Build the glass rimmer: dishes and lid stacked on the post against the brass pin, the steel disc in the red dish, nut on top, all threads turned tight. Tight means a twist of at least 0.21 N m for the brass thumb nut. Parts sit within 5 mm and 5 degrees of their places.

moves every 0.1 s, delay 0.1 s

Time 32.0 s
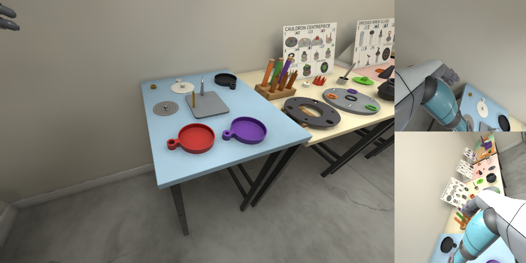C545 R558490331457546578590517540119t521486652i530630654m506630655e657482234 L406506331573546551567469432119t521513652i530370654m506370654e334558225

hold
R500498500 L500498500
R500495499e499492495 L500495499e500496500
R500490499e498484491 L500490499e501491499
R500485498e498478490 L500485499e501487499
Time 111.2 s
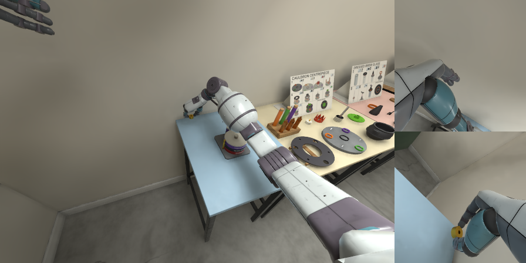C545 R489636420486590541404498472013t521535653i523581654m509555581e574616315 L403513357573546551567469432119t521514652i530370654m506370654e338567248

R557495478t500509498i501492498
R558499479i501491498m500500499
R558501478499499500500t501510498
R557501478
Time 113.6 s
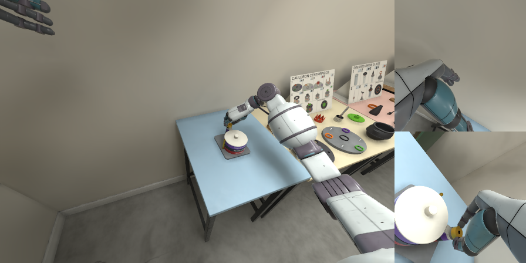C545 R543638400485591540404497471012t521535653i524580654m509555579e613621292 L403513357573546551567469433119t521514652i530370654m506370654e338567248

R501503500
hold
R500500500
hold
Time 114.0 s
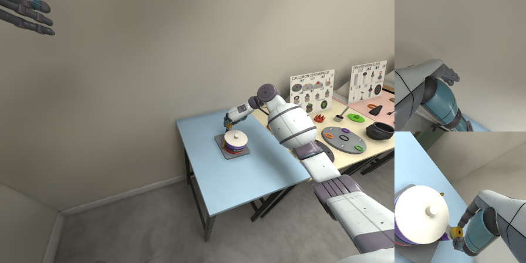C545 R543638400485590540404497471012t520535653i524580654m509555579e613621291 L403513357573546551567469433119t521514652i530370654m506370654e338567249

hold
hold
hold
hold
R501500501498500499500t501505499i500495499
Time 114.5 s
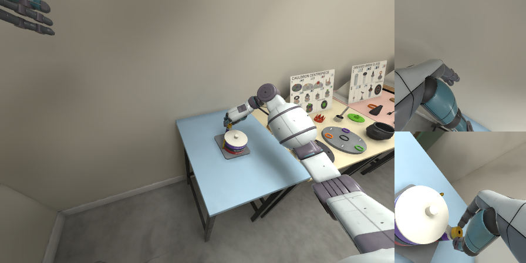C545 R543638400485590540404497471012t520535653i524580654m509555579e613621291 L403513357573546551567469432119t521514652i530370654m506370654e338567248

R500500501495500498500t500501500i500500501
R500500503490500496500t500499500i501500500
R500500504485500495500t500499500i500500499
R499499505482500494500t500498500i500500499
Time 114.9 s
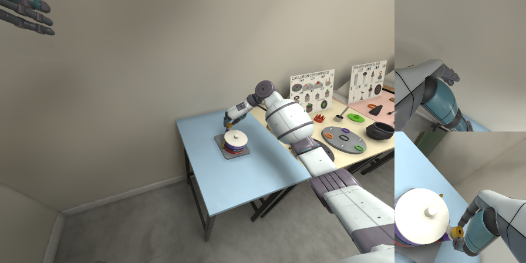C545 R544638401489595530404498471014t520535653i524582655m509555579e611619295 L403513357573546551567469433119t521514652i530370654m506370654e338567249

R499500505480500493500
R500499505483500493500
R500499503488500495500i500499500
R500499501494500497500
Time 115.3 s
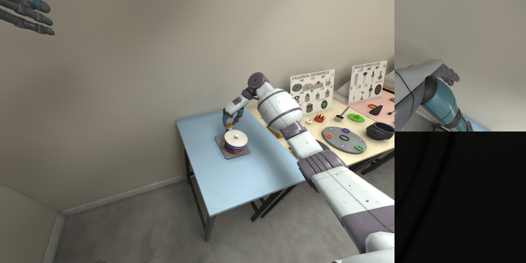C545 R544638401498600504404499471016t520533653i523584655m509555579e603610308 L403513357573546551567469433119t521514652i530370654m506370654e338567248

hold
hold
R501500500500500500500i500498499
Rt501501500i499500500m499499514
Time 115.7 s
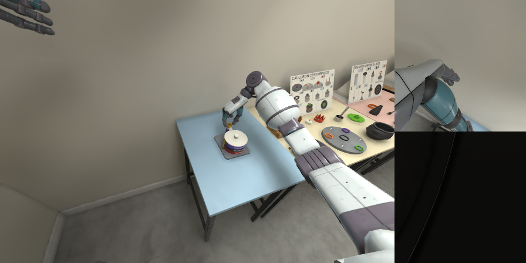C545 R543638401499600501404500471016t520533653i523584655m509555579e601609310 L403513357573546551567469432119t521514652i530370654m506370654e338567248

Rt501505500
Ri500501500
hold
Rt501500500
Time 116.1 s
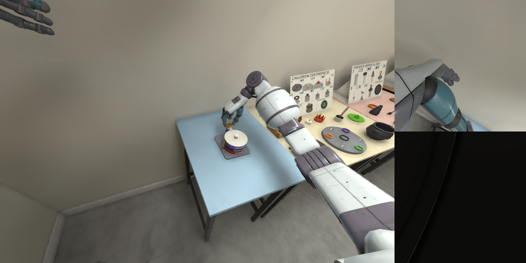C545 R544638401499600501404500471012t521537653i523586655m508554593e601609310 L403513357573546551567469432119t521514652i530370654m506370654e338567248

Rt500502499i500495499
Rt501506499i501491499m500500496
Rt501509498i501489498
Rm500500496
Rt501510498i501490498m500500496
hold
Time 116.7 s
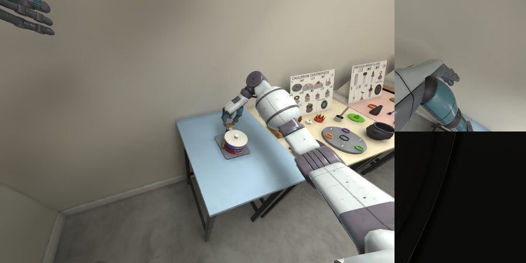C545 R544638401499600501404500471010t521538653i523583655m508554588e601609310 L403513357573546551567469432119t521514652i530370654m506370654e338567248

Rm500500496
Rm500500496
hold
Rm500500496
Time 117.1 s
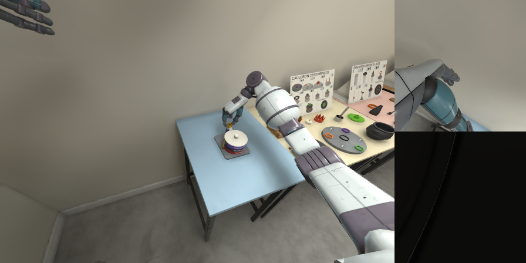C545 R544638401499600501404500471010t521539653i523583655m508555583e601609310 L403513357573546551567469432119t521514652i530370654m506370654e338567248

hold
hold
Rm500501498
hold
hold
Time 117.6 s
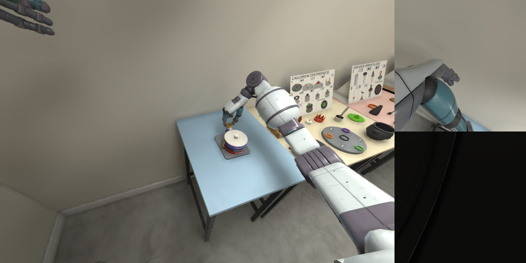C545 R544638401499600501404500471010t521539653i523583655m508555579e601609310 L403513357573546551567469432119t521514652i530370654m506370654e338567248

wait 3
Rt501505499i501495499m500500501
Rt500496500i500504500m500500503
Rt498496500i502505500m500500504
Rt491498500i508502500
Rt485503500i514497500m500500503
Rt483508500i516492500
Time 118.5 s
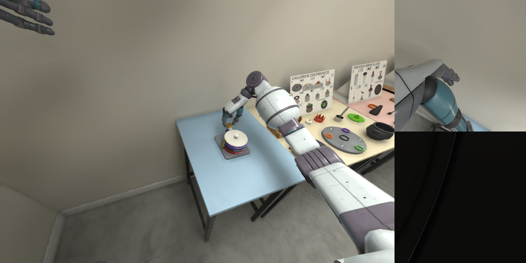C545 R544638401499600501404500471016t518535653i526587655m508556582e601609310 L403513357573546551567469432119t521514652i530370654m506370654e338567248

Rt489510500i511491500m500500502
Rt498510499i502491499
Rt507512499i496489498m500500501
Rt510512499i494488497
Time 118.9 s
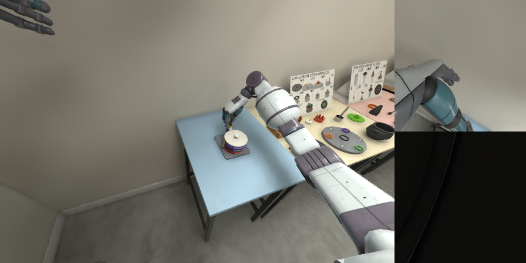C545 R544638401499600501404500471002t502544653i542577655m508556584e601609310 L403513357573546551567469432119t521514652i530370654m506370654e338567248

Rt510506500i495492498m500499501
Rt510506500i494492498
Rt511505499i494493497m500500501
R500501501t511506498i493493497
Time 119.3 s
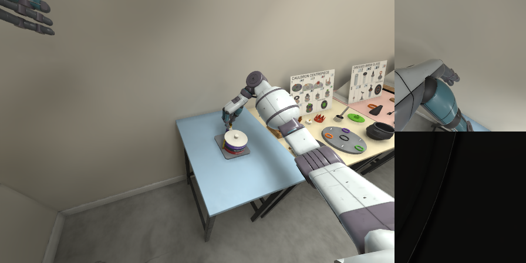C545 R544638401499600501404500471000t506546654i538577655m508555586e601609311 L403513357573546551567469432119t521514652i530370654m506370654e338567248

Rt513506498i493493497
Rt513507497i492492497
Rt513509497i493491497
Rt511510497i494490497
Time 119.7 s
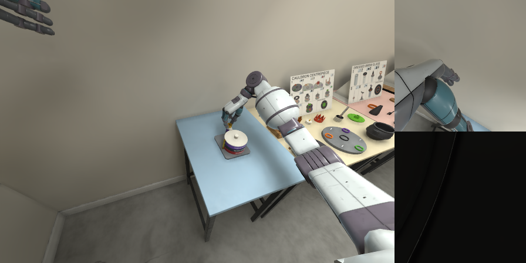C545 R544638401499600501404499471007t513541654i531582655m508555586e601609311 L403513357573546551567469432119t521514652i530370654m506370654e338567248

Rt509511496
Rt502499500i497501500m500500501
Rt501496500i499504500
Rt499496500i500505500
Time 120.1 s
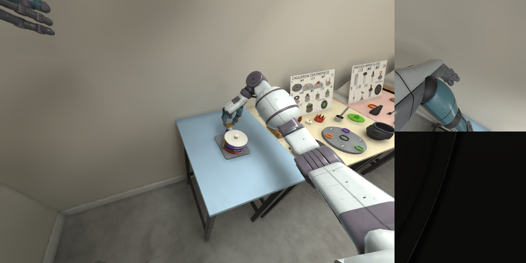C545 R544638401499600501404499471011t521538653i523583655m508555586e601609311 L403513357573546551567469433119t521514652i530370654m506370654e338567248

Rt494498500i505503500
Rt487502500i512498500
Rt483507500i516493500
Rt486509499i514491500
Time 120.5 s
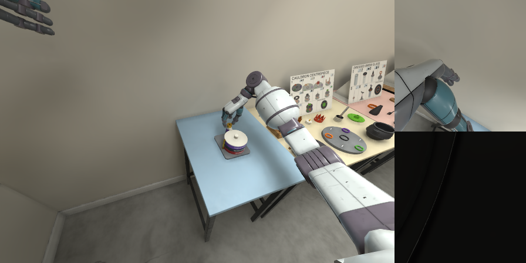C545 R544638401499600501404500471014t511536654i532586655m508555587e601609311 L403513357573546551567469432119t521514652i530370654m506370654e338567248

Rt495510499i506491499
Rt504511499i498490498
Rt509512499i493488497
Rt511507500i494491498
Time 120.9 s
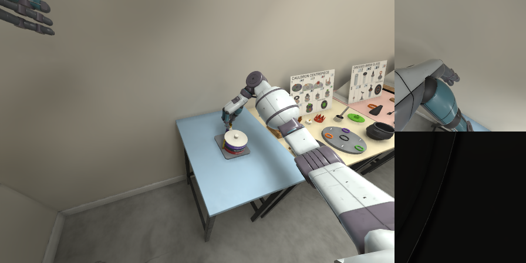C545 R544638401499600501404500471000t503547653i542576654m508555587e601609311 L403513357573546551567469432119t521514652i530370654m506370654e338567248

Ri495492498
Rt510505500i494492498
Rt510505499i493492497
Rt512506498i493492497
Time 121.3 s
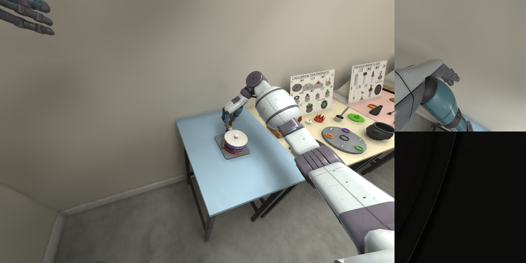C545 R544638401499600501404500471001t507545654i537578656m508555587e601609311 L403513357573546551567469432119t521514652i530370654m506370654e338567248

Rt513507497i493492496
Rt513508497i493491497
Rt512509497i493490497
Rt510511496i495489497
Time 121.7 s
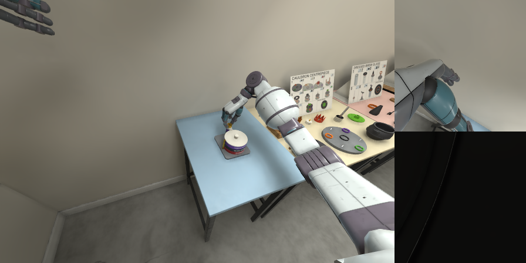C545 R544638401499600501404499471008t515541654i530582655m508555587e601609310 L403513357573546551567469433119t521514652i530370654m506370654e338567248

Rt504499499i496501499
Rt502497500i499503500
Rt501496500i500505500
Rt498497500i503503500
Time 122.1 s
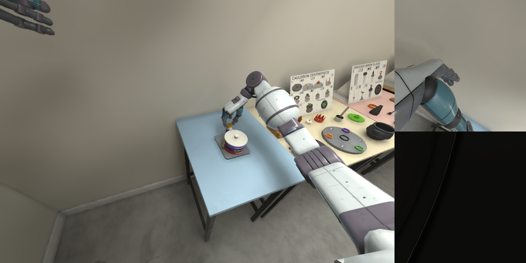C545 R544638401499600501404499471013t521537653i523585655m508555587e601608311 L403513357573546551567469432119t521514652i530370654m506370654e338567248

Rt490500500i509500500
Rt484505500i515495500
Rt483509500i515491500
Rt491510499i509491499
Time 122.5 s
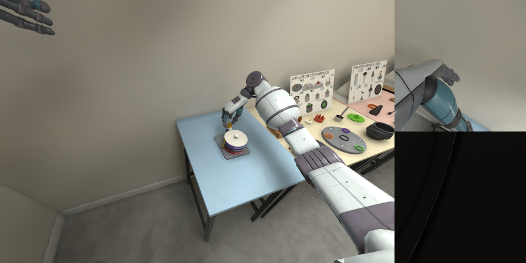C545 R544638401499600501404500471012t508537654i536584655m508555587e601609311 L403513357573546551567469433119t521514652i530370654m506370654e338567248

Rt500511499i500491499
Rt508512499i495489498
Rt510511499i494488497
Rt510505500i495492498
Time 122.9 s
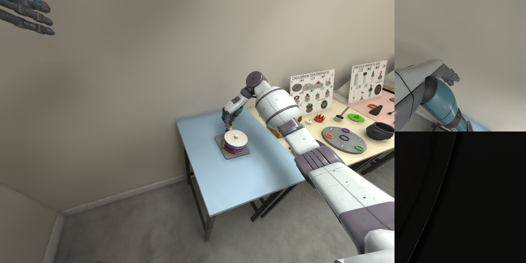C545 R544638401499600501404500471000t504548653i540576655m508555587e601609311 L403513357573546551567469432119t521514652i530370654m506370654e338567248

Ri494492498
Rt511504499i494493497
Rt511505499i493492497
Rt512506498i492492497
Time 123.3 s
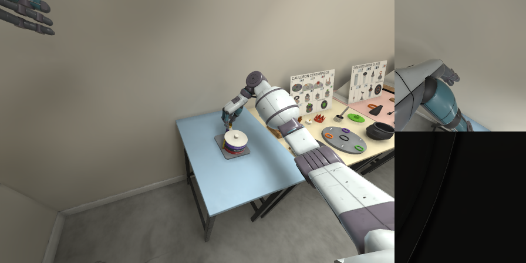C545 R544638401499600501404500471001t508545654i537578655m508555587e601609311 L403513357573546551567469432119t521514652i530370654m506370654e338567248

Rt513507497i492492497
Rt512509497i493491497
Rt511511497i495490497
Rt509512496i497489497
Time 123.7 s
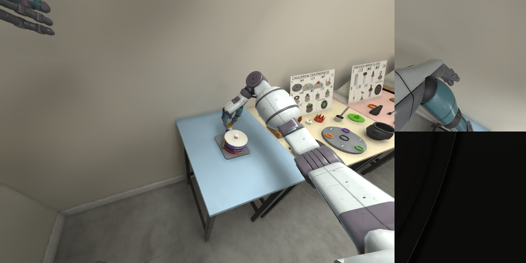C545 R544638401499600501404499471009t516540654i527582655m508555587e601609311 L403513357573546551567469433119t521514652i530370654m506370654e338567248

Rt503498500i497502500
Rt501495500i499505500
Ri501505500
R500500499t494498500i507502500
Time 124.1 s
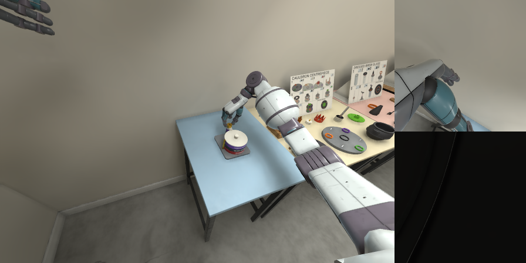C545 R544638401499600501404499471013t520537654i523585655m508555587e601609311 L403513357573546551567469433119t521514652i530370654m506370654e338567248

Rt486503500i513497500
Rt483508500i516492500
Rt487510499i512491499
Rt496510499i504491499
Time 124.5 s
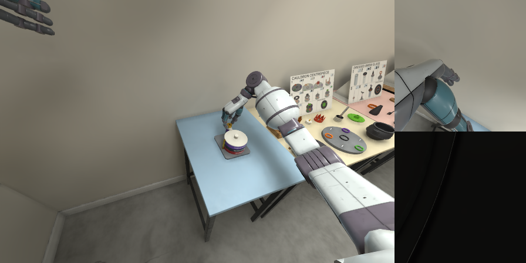C545 R544638401499600501404500471012t507537654i536584655m508555587e601609310 L403513357573546551567469433119t521514652i530370654m506370654e338567248

Rt505511499i497490498
Rt510512499i494488498
Rt511507500i495492498
Ri495493498
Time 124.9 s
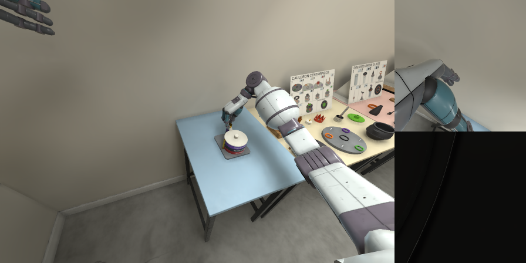C545 R544638401499600501404500471000t505548653i540575655m508555587e601609311 L403513357573546551567469432119t521514652i530370654m506370654e338567248

Rt510505499i494493497
Rt511506498i494493497
Rt512506498i493493497
Rt512507497i492492497
